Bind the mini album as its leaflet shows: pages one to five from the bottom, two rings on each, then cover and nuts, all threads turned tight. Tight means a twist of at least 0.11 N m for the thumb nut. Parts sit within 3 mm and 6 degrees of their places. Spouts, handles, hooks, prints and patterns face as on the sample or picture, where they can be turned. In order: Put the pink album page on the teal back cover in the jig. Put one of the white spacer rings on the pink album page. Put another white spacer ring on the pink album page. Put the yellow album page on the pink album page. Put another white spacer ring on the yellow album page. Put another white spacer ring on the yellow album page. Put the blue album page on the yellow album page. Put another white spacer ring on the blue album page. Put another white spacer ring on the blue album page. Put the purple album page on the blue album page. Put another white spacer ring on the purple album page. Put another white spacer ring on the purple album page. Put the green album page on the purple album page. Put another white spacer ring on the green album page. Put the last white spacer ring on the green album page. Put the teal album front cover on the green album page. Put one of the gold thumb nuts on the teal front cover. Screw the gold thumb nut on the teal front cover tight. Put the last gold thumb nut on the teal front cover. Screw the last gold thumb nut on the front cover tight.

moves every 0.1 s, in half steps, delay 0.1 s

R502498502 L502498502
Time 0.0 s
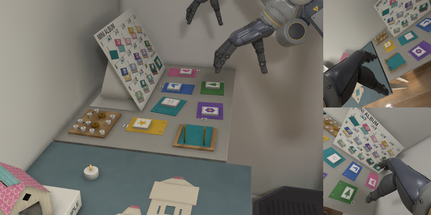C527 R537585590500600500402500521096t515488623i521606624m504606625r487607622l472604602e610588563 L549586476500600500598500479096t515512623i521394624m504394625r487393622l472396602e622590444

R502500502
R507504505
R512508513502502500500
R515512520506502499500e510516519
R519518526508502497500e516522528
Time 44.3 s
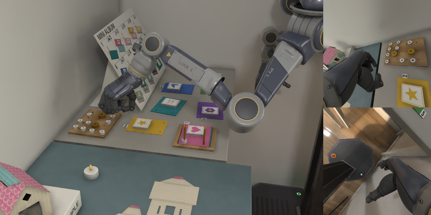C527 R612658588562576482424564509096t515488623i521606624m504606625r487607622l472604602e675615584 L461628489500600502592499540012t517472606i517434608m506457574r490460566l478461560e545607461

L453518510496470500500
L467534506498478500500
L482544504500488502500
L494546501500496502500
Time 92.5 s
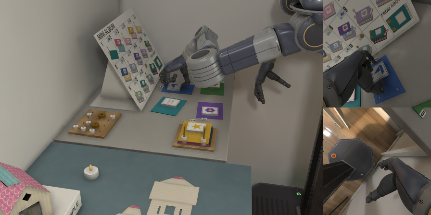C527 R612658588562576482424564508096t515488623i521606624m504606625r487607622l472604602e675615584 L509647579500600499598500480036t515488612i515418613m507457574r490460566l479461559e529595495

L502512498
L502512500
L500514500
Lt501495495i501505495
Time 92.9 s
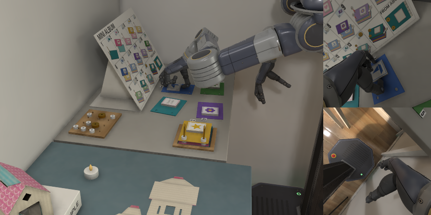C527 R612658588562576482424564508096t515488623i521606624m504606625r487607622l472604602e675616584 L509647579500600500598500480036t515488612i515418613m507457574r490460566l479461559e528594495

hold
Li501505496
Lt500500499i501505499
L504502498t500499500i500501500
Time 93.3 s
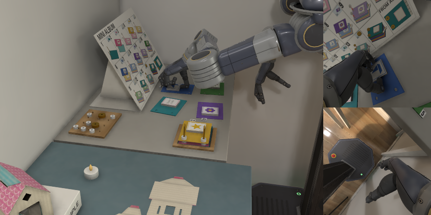C527 R612658588563576482424564508096t515488623i521606624m504606625r487607622l472604602e675616584 L508649579500600500598500480030t516484607i516422608m507457574r490460566l479461559e529595495

Lt500496500i500504500m500500498r500500498l500500499
Lt500492499i500506499m500500497r500500497l500500497
Lm500500497
Lt501491498i501509498m500500497r500500497
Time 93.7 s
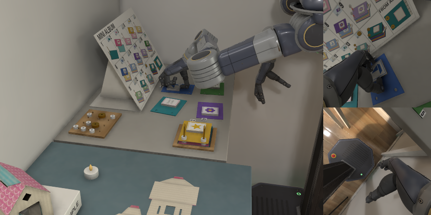C527 R612658588562576482424564508096t515488623i521606624m504606625r487607622l472604602e675616584 L509649579500600500598500480028t516483607i516423608m507457572r490460563l479461557e529595495

Lm500500497r500500497l501499498
Lm500500497l501499498
Lm500500497r500500497l501499498
Lm500500497r500500497l500500498
L502494500
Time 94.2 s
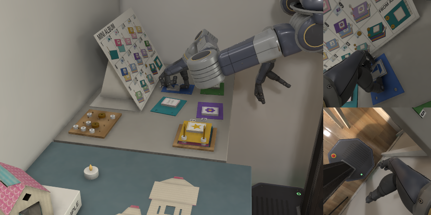C527 R612658588562576482424564508096t515488623i521606624m504606625r487607622l472604602e675616584 L509649579500600500598500479028t516482607i516423608m507457567r490460560l479460554e529595495

L502480500m500500497r500499497l500500498
L501458496500502500500
L503436490500506500500e488470487
L507434475500514500500m500499498r499499499l500499499e490468465
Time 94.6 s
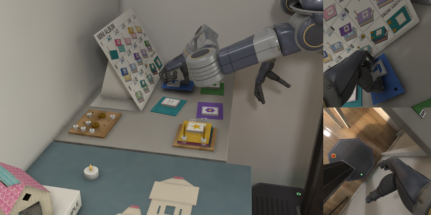C527 R612658589562576482424564508096t515488623i521606624m504606625r487607622l472604602e675616584 L509641578500600499597500478028t516482607i516423608m507457565r491459557l479460552e527591494

L510450452500524500500e498478432
L510468436500532500500e507486408
L513484430500536498500t500493498m500499499r500498499e518494399
L513492430500538498500e528496398
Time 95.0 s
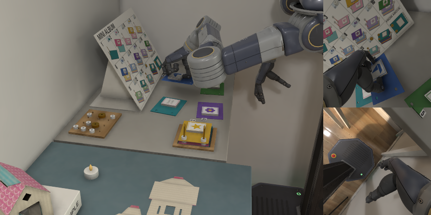C527 R612658588562576482424564508096t515488623i521606624m504606625r487607622l472604602e675616584 L511633566500600500590500456028t516482607i516423608m507455563r490458556l478459551e529588476

L514494432500538500500e536494397
L514492432500536500500e542490400
L514492432500536500500e549486405
L514494432500538500500e554482413
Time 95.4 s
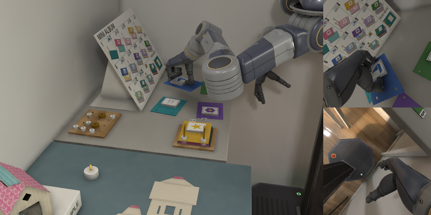C527 R612658588562576482424564508096t515488623i521606624m504606625r487607622l472604602e675616584 L514632551499600500574500433029t516482607i516422608m507455562r490457556l478459551e538586454

L512494432500538500500e558480418
L512492432500536498500e560478428
L514494432500536498500e561476436
L513494430498538500500e562482444
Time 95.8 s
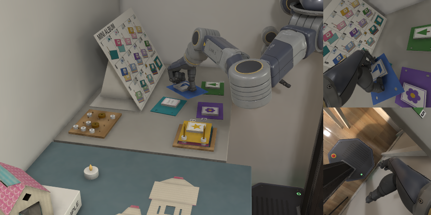C527 R612658588562576482424564508096t515488623i521606624m504606625r487607622l472604602e675616584 L516630535500600500553500415029t516482607i516422608m507455562r490457556l478459551e551581438

L513494430498538500500e561492454
L512492432500538500500e558498463
L514492434500538500500
L514494432500538500500
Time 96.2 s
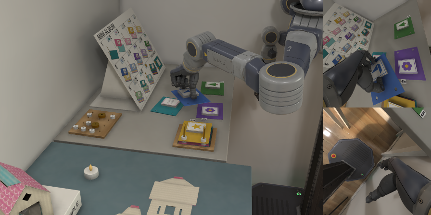C527 R612658588562576482424564508096t515488623i521606624m504606625r487607622l472604602e674616584 L519629520499600500527500404029t516482607i516422608m507455562r490457556l478459551e564580429

L514492432500538500500
L514492434500538500500
L514494434500538498500
L512494436498536498500e517492492
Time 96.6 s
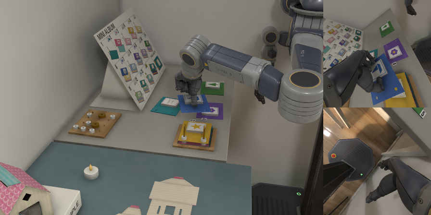C527 R612658588562576482424564509096t515488623i521606624m504606625r487607622l472604602e675616584 L522628505500600501499501400029t516482607i516422608m507455562r490457556l478459551e573583426

L511494442498532500500
L509502457498524500500
L507516477498514500500
L505518491498508500500
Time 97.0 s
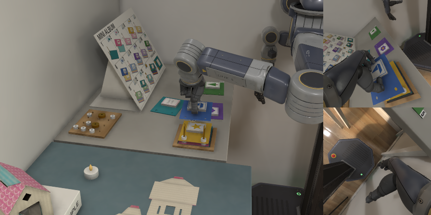C527 R612658588562576482424564509096t515488623i521606624m504606625r487607622l472604602e675616584 L523629495500600500481500402029t516482607i516423608m507455562r490457556l478459551e576583425

hold
hold
hold
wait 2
L500498504
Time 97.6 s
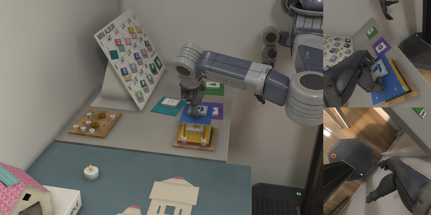C527 R612658588562576482424564509096t515488623i521606624m504606625r487607622l472604602e675616584 L523630495500600500479500402029t516482607i516422608m507455562r490457556l478459551e576584425

hold
hold
hold
L502504502
L502510502
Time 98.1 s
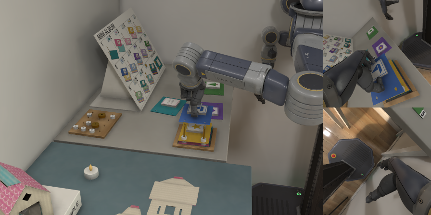C527 R612658588562576482424564509096t515488623i521606624m504606625r487607622l472604602e675616584 L523630495500600500479500402029t516482607i516422608m507455562r490457556l478459551e575584425

L502512502
L500512500
L500510500
L502508502500502500500
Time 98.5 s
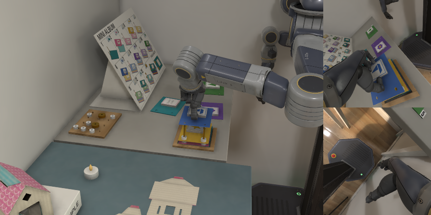C527 R612658588562576482424564509096t515488623i521606624m504606625r487607622l472604602e675616584 L523633495500600500479500402029t516482607i516422608m507455562r490457556l478459551e576585425

hold
hold
L502500502
hold
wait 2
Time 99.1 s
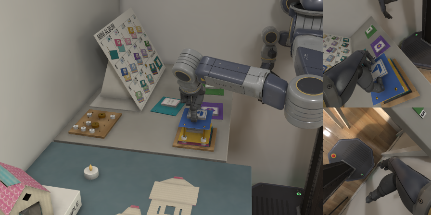C527 R612658588562576482424564509096t515488623i521606624m504606625r487607622l472604602e675616584 L523634495500600500479500402029t516482607i516422608m507455562r490457556l478459551e575586426

L502500500t499493498i502509497
L502504500
L502514502e500500500
L502522502
L502530502
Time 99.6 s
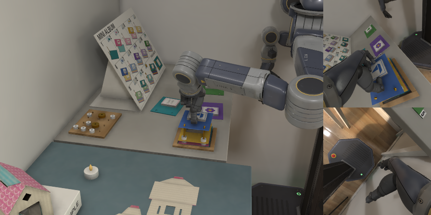C527 R612658588562576482424564509096t515488623i521606624m504606625r487607622l472604602e675616584 L523637495500600500479500402028t516482607i517422608m507455562r490457556l478459551e576586426

L500536502
L500528502
L502516502t499495499i500507498
L502506500t500498500i500502500
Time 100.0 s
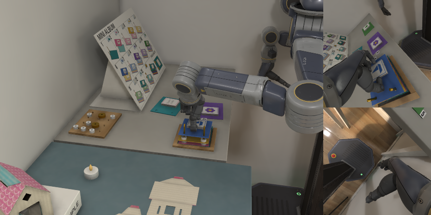C527 R612658588562576482424564509096t515488623i521606624m504606625r487607622l472604602e675616584 L523642495500600500479500402029t516482607i517423607m507455562r490457556l478459551e576590427

L502502500t500501500i500499501
L500498500t500502500i500497503
L500496500t499503502i499496506
L502492500t499504504i500495507
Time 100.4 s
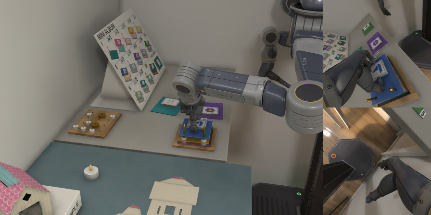C527 R612658588562576482424564509096t515488623i521606624m504606625r487607622l472604602e675616584 L523642495500600500479500402032t516484608i516420610m507455562r490457556l478459551e576590426

L502486500t499504505i499497505m500501505r500502504l500501502
L502482502m500502507r500501504l500502505
L502480502t500502502m500501508r500502507l500501504e498486496
L502486502m500500506e500488496
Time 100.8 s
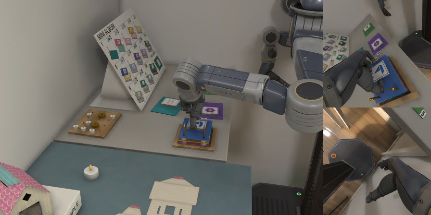C527 R612658588562576482424564509096t515488623i521606624m504606625r487607622l472604602e675616584 L523639495500600500479500402037t515489612i515417615m507457569r490459560l478460555e576588426

Lm500500505r500500504l500500502
Lr500500502
Lr500500502
L500496500l501500502
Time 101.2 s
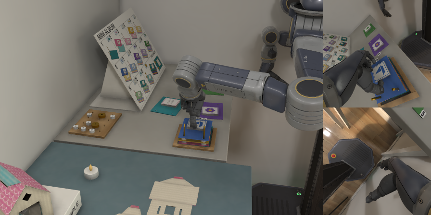C527 R612658588562576482424564509096t515488623i521606624m504606625r487607622l472604602e675616584 L523638495500600500479500402038t515489613i515417615m507457574r490459564l478460557e576587426

L500484500500500498500r500500502
L500468502500498496500
L496446502500496496500l500501501
L488432503500492496500t501496496i501504494e485466496
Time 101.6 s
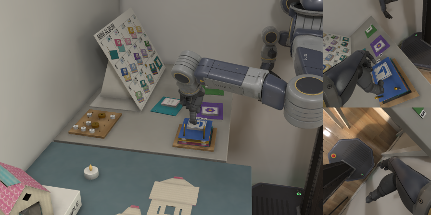C527 R612658588562576482424564509096t515488623i521606624m504606625r487607622l472604602e675616584 L523631495502600500480500402038t515489613i515417615m507457574r490459566l479460559e574584426

L470454502500480498500t502488494i502512493r500501500e482470500
L452486502500468496500t502488494e480486504
L442500503500462496500t501491497i501510498e481494506
L440504503500462498500t501492499e483496506
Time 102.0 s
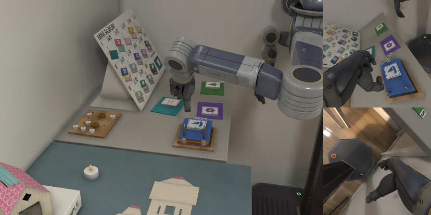C527 R612658588562576482424564509096t515488623i521606624m504606625r487607622l472604602e675616584 L513626495505600500501500400020t517477607i517429608m507457574r490460566l478461559e570580426

L442504503500462498500i500505500
L442504503500462498500t500504499i500501499
L442502503502462498500t500501499i501505499m500500498r500499498l501499498
L442504503502462498500t500499500i500501500m500500501r500499500l501500500e479492509
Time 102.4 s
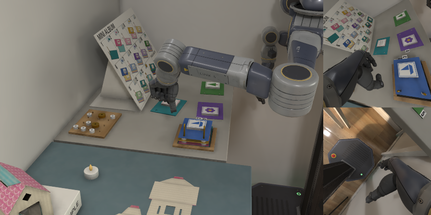C527 R612658588562576482424564509096t515488623i521606624m504606625r487607622l472604602e675616584 L500627496507600502530500405017t517476606i517433607m507457573r490460566l479461559e566580428

L444504503502462498500t500497500l500500501
L444502503500462498500t500501500i500500501r500500501
L444502503500462498500t500499499i500503499m500500499r500500499l500500499
L442502503502462498500t500499500i500500501m499500500r500501500l501500500
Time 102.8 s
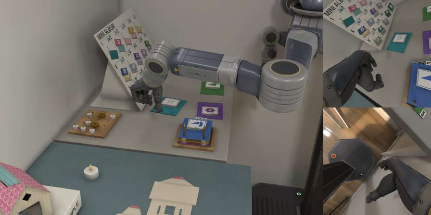C527 R612658588562576482424564509096t515488623i521606624m504606625r487607622l472604602e675616584 L487628496509599505556500417014t517474606i518435608m507457574r490459566l479461559e560578431

L444502503502462498500t500497500i500502499m500500499e475488513
L444504503502462500500t501499500i500498500m500500501r500500501l500500501e475482513
L444502503502462500500i500499500
L444502503502462500500
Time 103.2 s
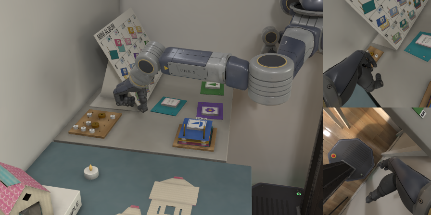C527 R612658588562576482424564509096t515488623i521606624m504606625r487607622l472604602e675616584 L473629497509599510578500437011t518472606i518435607m506457574r490460566l479461560e554575434

L444502503502462500500
L444502501504462500500t500500501
L444502501504462500500e467484526
L444504503502462500500e467480528
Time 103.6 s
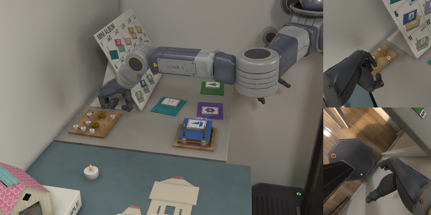C527 R612658588562576482424564509096t515488623i521606624m504606625r487607622l472604602e675615584 L460630497506599515592500462012t518472607i518434608m506457575r490460566l479461560e548573439

L444502505502462500500e466484532
L444502503504462500500e462488537
L444502503504462501500e464488539
L444502503502462502500e465490543
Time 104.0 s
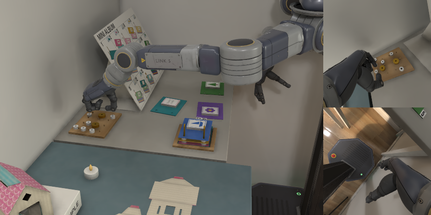C527 R612658588562576482424564509096t515488623i521606624m504606625r487607622l472604602e675616584 L447631498502598519599500490012t518472607i518434608m506457575r490460566l479461560e540570447

L444502503502462500500e466490549
L444504503502462500500
L448508502500464502500
L454514504498466502500
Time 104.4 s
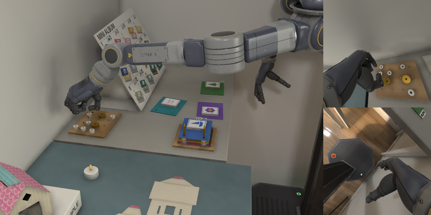C527 R612658588562576482424564509096t515488623i521606624m504606625r487607622l472604602e675615584 L434632498497598520598499518012t518472607i518434608m506457575r490460566l479461560e532569458

L466526504498476500500
L482540502498486500500
L492542501
L500532500500498502500
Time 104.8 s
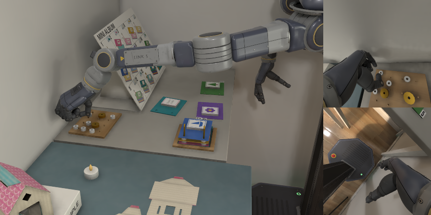C527 R612658588562576482424564508096t515488623i521606624m504606625r487607622l472604602e675615584 L429640499495598519595500530012t518472607i518434608m506457575r490460566l479461560e528574467

L502516500
hold
hold
hold
hold
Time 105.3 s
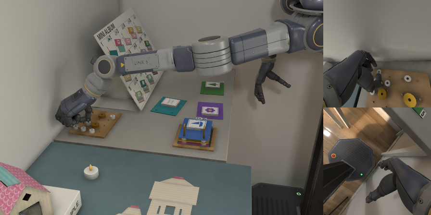C527 R612658588562576482424564508096t515488623i521606624m504606625r487607622l472604602e675615584 L429643499494598519595500531012t518472607i518434608m506457575r490460566l479461560e529575467

L502504502
L502512502
L502516502
L502514502
L502512502
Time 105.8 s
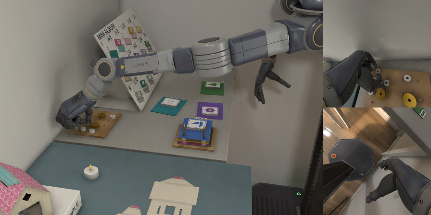C527 R612658588562576482424564508096t515488623i521606624m504606625r487607622l472604602e675615584 L429645499494598519595500531012t518472607i518434608m506457575r490460566l479461560e528577468

L502508500
L502504500
hold
hold
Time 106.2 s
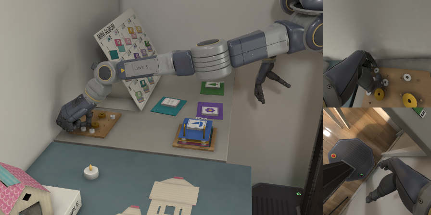C527 R612658588562576482424564508096t515488623i521606624m504606625r487607622l472604602e675615584 L429647499494598519595500531012t518472607i518434608m506457575r490460566l479461560e528578469

Lt500496500i501504500
Lt500495500i501505500
Li500505500
Li500505500
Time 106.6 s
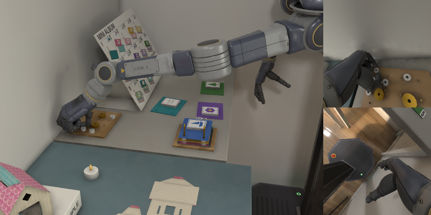C527 R612658588562576482424564508096t515488623i521606624m504606625r487607622l472604602e675615584 L429647499494598519595500531006t518469607i518438608m506457575r490460566l479461560e528578469

hold
Lt499502499i500501499
Lt500499498i501503498m500500498r500500498l500500498
Lt500498498m500500497r500500497l501500497
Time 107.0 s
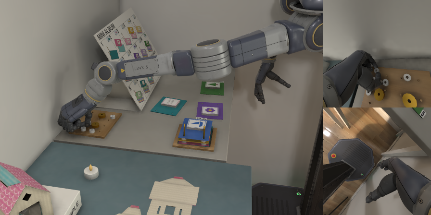C527 R612658588562576482424564508096t515488623i521606624m504606625r487607622l472604602e675615584 L429647499494598519595500531005t517469607i518440608m506457575r490460566l479461560e528578469

Lt501496498i501505498m500500497
Lt500496499m500500497r500500497l501499497
Li500505498m500500497r500500497
Lm500500497l500500498
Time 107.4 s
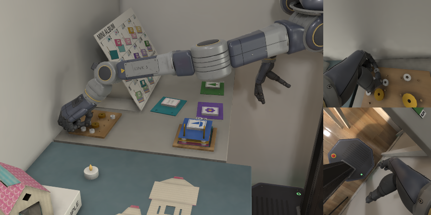C527 R612658588562576482424564508096t515488623i521606624m504606625r487607622l472604602e675615584 L429647499494598519595500531004t518467606i519441607m507457571r490460563l479461556e528578469

Lm500500497r500500497l500500498
Lt500499499i500503499m500500497l500500498
Lr499499498
Lm500499499l500499499
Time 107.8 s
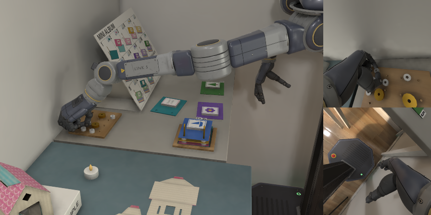C527 R612658588562576482424564508096t515488623i521606624m504606625r487607622l472604602e675615584 L429647499494598519595500531003t518467606i518441608m507457567r491460560l479460554e528578469

L504498500l500499500
hold
hold
hold
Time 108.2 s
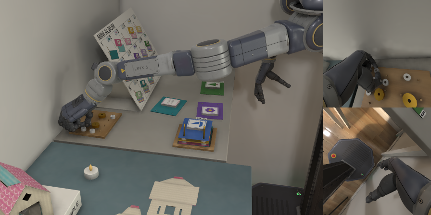C527 R612658588562576482424564508096t515488623i521606624m504606625r487607622l472604602e675615584 L429647499494598519595500531004t517467606i518441608m507456566r490459559l478459553e529578469

L502482502e498484498
L504464501
L514442496500504500500
L530432494500510500500
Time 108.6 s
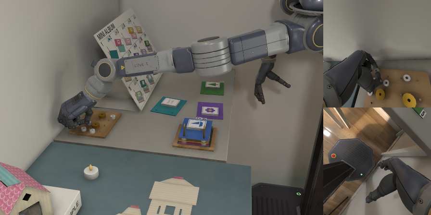C527 R612658588563576482424564508096t515488623i521606624m504606625r487607622l472604602e675615584 L429643499494598519595500530004t517467606i518441608m507456566r490459559l478459553e529573465

L559442487500520500500i501504498e535462425
L589464483500530500500t500498499i501505498r500499500e553466407
L606480479500534498500m500500499r500499499e567482403
L610488478502536498500t500497498i501506497m500500498r500499498l500499499e574494410
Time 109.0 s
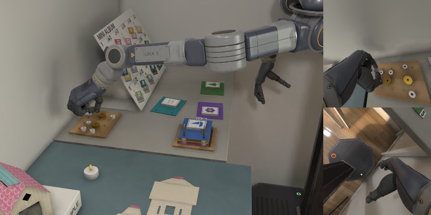C527 R612658588562576482424564508096t515488623i521606624m504606625r487607622l472604602e675616584 L444632495497598519599501514004t517467606i518441608m507456566r490459559l478459553e540566447

L608490479502538500500t500496498m500500497l500499498e577498420
L608492479500538500500i501507497r500499498e580502430
L608492480500538498500m500499498e583508439
L608490480502538498500t501495498r500499499e586512447
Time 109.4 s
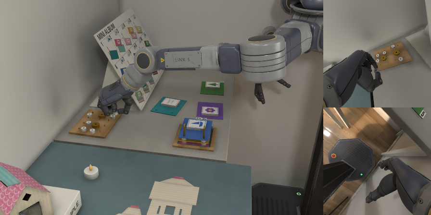C527 R612658588562576482424564509096t515488623i521606624m504606625r487607622l472604602e675615584 L468630490502598519599501486004t517467606i518441608m507456564r490458557l478458552e558566431

L608490480502538498500e591514452
L608490480502538500500e588516463
L608490480500538500500
L608490480500536498500
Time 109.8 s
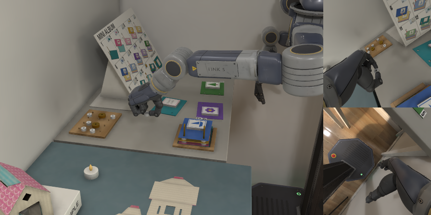C527 R612658588563576482424564509096t515488623i521606624m504606625r487607622l472604602e674616584 L491628485507598518591501459004t518467607i518441608m507455563r490457556l478458551e578569422

L600492481502534498500
L585496483502530498500e569516491
L555506491500520500500
L528516497500510500500
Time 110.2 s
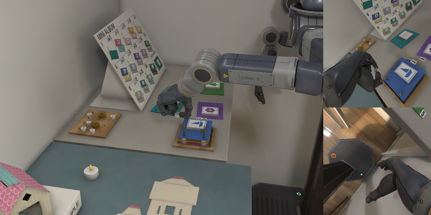C527 R612658588562576482424564509096t515488623i521606624m504606625r487607622l472604602e675616584 L511627481511598515580500439004t518467607i518441608m507455563r490457556l478458551e594572420

L510514501
L502504500500502498500
hold
hold
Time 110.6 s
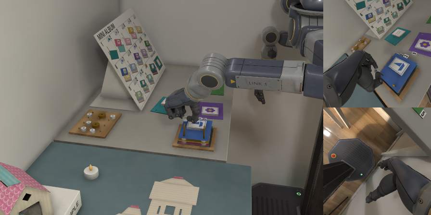C527 R612658588562576482424564509096t515488623i521606624m504606625r487607622l472604602e675616584 L513629481513598515578500437004t518467607i518441608m507455563r490457556l478458551e594574420

hold
hold
L500500502
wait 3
L500506504
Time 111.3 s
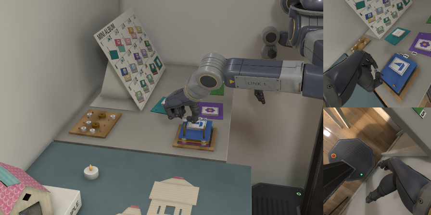C527 R612658588562576482424564509096t515488623i521606624m504606625r487607622l472604602e675616584 L513630481513598515578500437004t518467607i518441608m507455563r490457556l478458551e594574420

L500514504
L500514502
L500512502
L500510502
